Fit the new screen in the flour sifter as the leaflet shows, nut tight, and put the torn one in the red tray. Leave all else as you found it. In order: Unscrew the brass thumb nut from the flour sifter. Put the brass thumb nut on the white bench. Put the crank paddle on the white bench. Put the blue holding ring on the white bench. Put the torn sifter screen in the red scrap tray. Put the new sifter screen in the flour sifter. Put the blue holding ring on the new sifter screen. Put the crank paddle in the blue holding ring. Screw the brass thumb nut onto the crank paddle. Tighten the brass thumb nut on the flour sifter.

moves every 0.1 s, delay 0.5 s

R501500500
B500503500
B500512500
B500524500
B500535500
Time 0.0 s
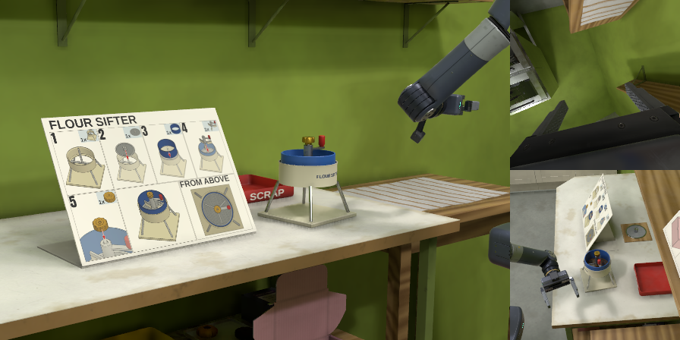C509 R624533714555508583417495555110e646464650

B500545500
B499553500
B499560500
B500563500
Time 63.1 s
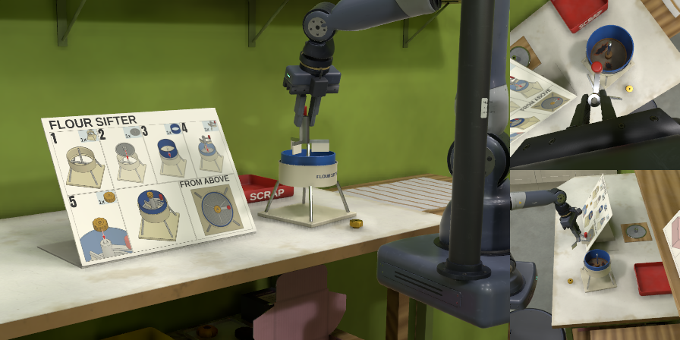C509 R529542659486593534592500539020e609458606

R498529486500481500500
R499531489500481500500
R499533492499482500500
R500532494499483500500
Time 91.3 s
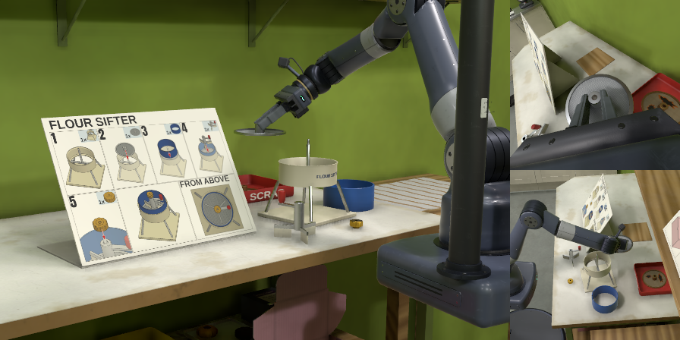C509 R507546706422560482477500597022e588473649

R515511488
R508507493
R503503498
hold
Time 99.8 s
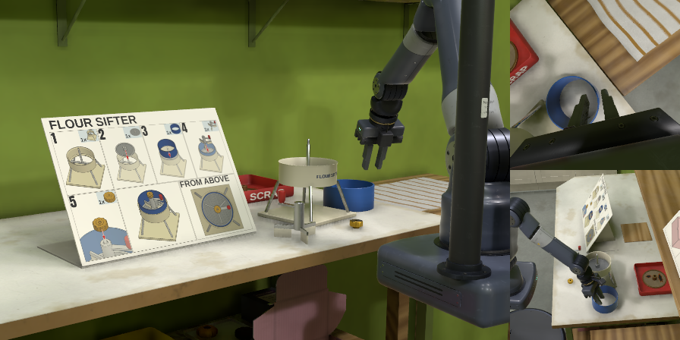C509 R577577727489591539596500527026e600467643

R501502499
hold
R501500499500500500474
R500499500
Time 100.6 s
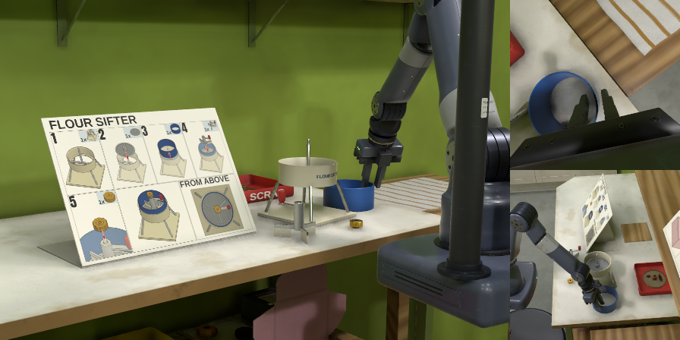C509 R577588727489592538596500527026e599470649

hold
hold
R501488499
R501475499
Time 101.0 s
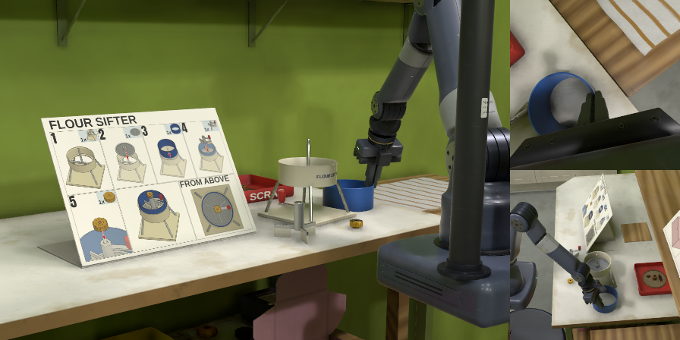C509 R577587727489592538596500527003e599470649

R500462499500498501500
R500454499500496500500
R500449499500495500500
R499447498500495500500
R495449495500495500500
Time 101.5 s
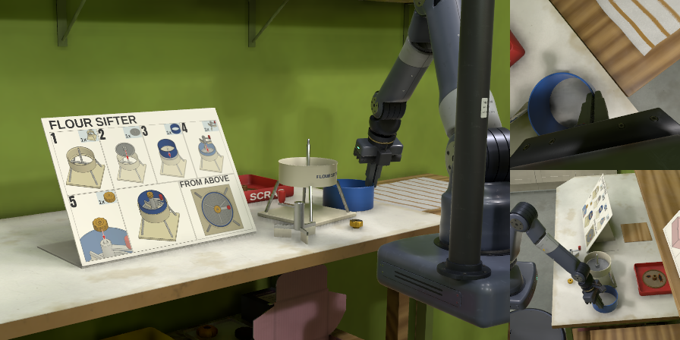C509 R577586727490592538596500527003e599470648

R490449491500494500500
R483455485500494500500
R476460480500494501500
R470467474500494501500
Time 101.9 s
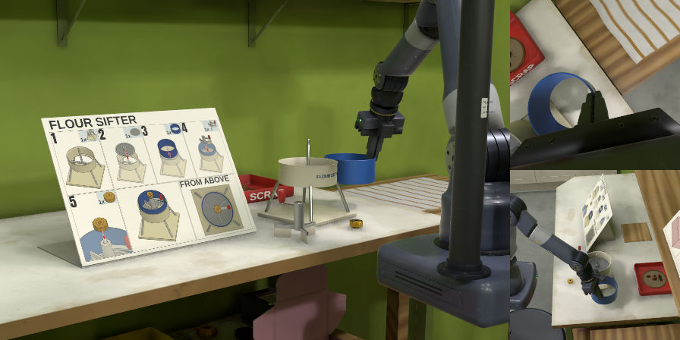C509 R577567727487592538595500532003e603464637

R467475471500494500500
R464479470500494500500
R465483470500495501500
R470493474500495501500
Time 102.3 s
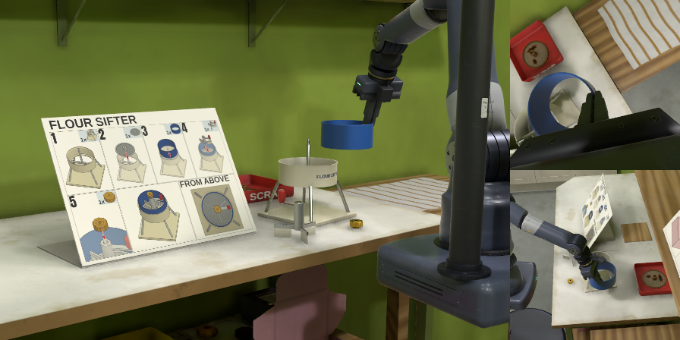C509 R572546723484592537592500540003e605460625

R476504480499495500500
R484519487499495500500
R491529493500496501500
R497532497500497501500
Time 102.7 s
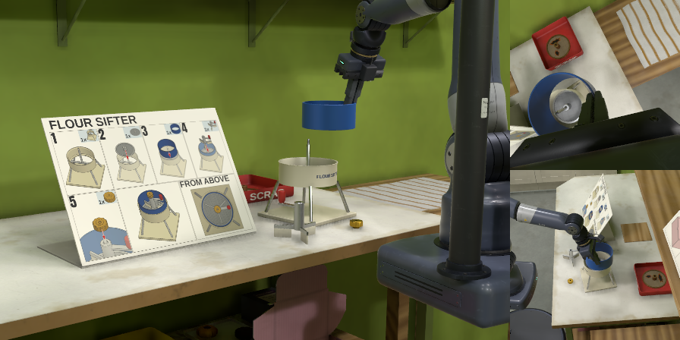C509 R558533711481592535588499548003e606459616

R500531499
R501526500
R501520500
R501510500
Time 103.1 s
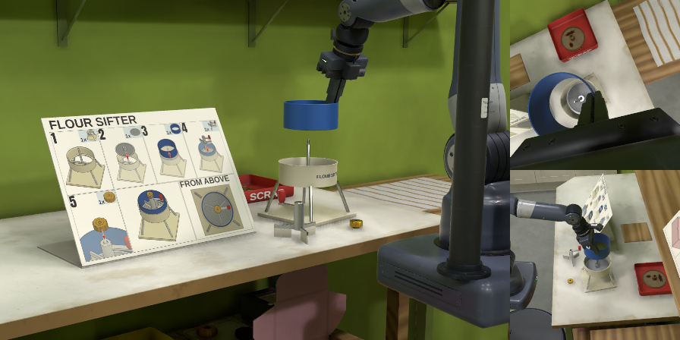C509 R546537701479592533584499555003e605459614

R501503499
hold
hold
hold
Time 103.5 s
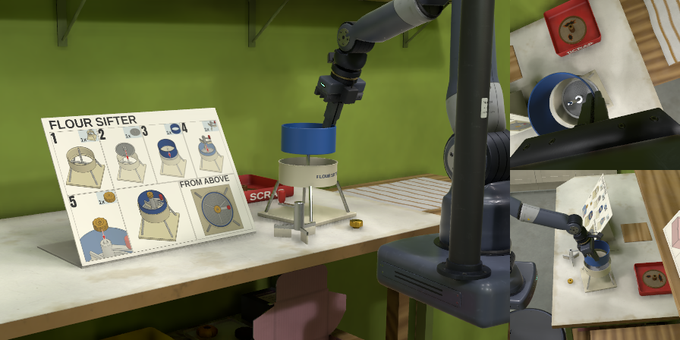C509 R546548701478592533582500557003e603459617

R500500501
R500502502
R500503502
R501504501
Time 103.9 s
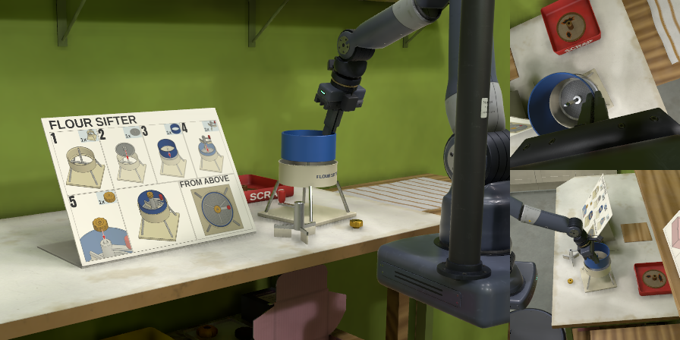C509 R546551701478592533582500557003e602459618

R501504500
R501504499
R500504499
R500503500
hold
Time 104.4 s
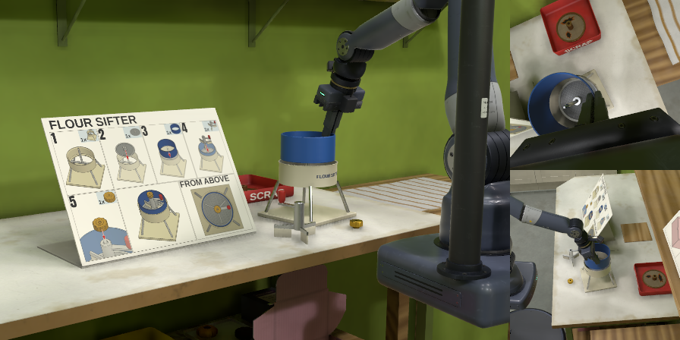C509 R546553702478592533583500557003e601460619

hold
hold
hold
hold
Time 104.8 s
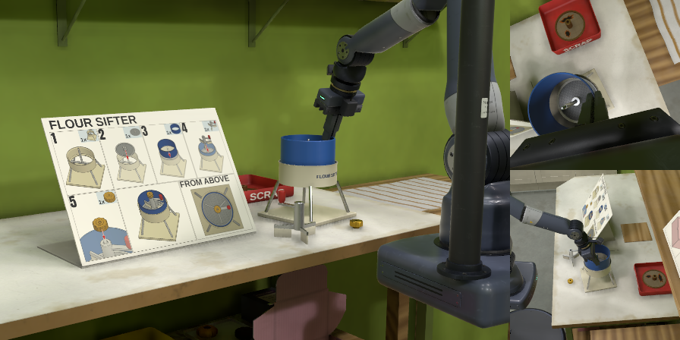C509 R546555701478592533583500556003e601460620

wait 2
R501507500
R501515500
R500517500
R500513499
R500509499
R501507500
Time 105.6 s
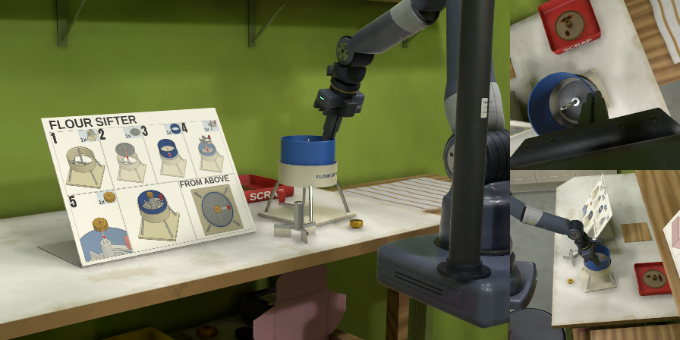C509 R546555702478592533582500557003e601460620

R501504500
hold
hold
R500500500500500500523
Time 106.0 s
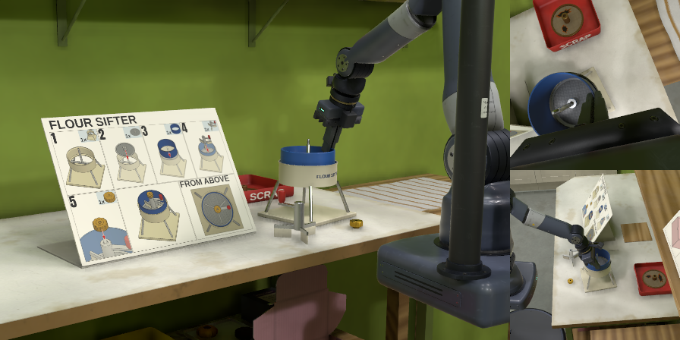C509 R546562701478592533583500556003e599461623

hold
hold
hold
hold
hold
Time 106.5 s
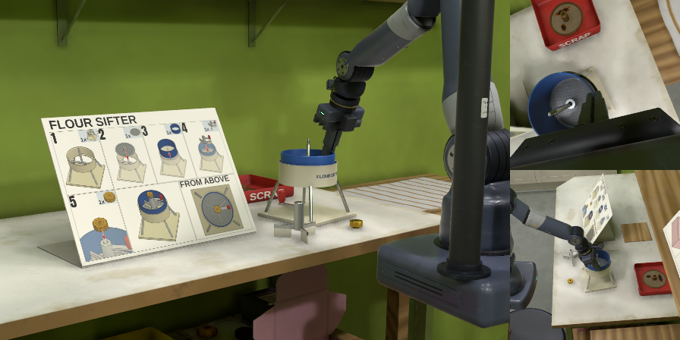C509 R546563701478592533583500556003e598461624

hold
hold
R501488500
R501475499500500500512
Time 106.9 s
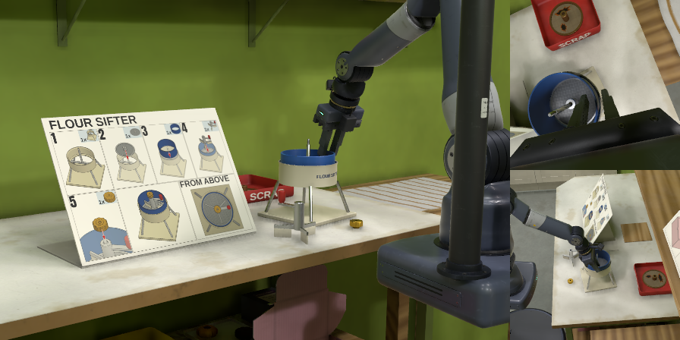C509 R546563701478592533583500556026e598461624

R500466495500497500500
R497464490500493500500
R493475479499491500500
R489489469499490499500
R486502459499489499500
R484510453499490500500
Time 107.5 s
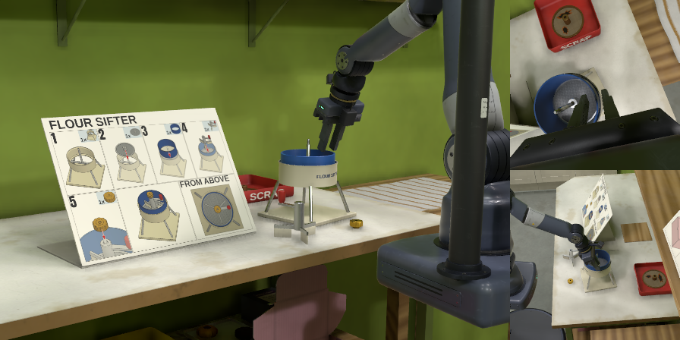C509 R546558701478592533583500556030e600460622

R483513449499490500500
R483514449499489500500
R484514450499489500500
R483514449499489500500
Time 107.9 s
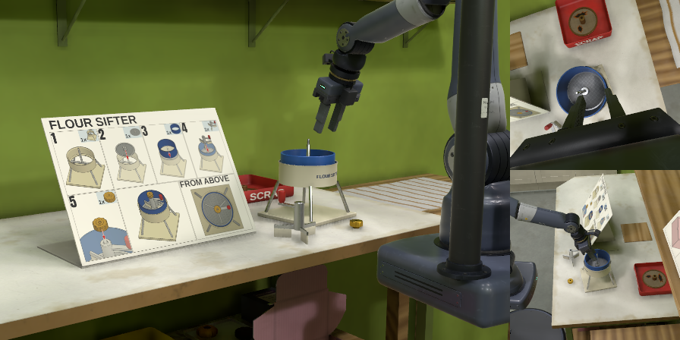C509 R543548693474592530575500566038e605459613

R483515449499489500500
R484517452499489500500
R486524460499489500500
R490530471499490500500
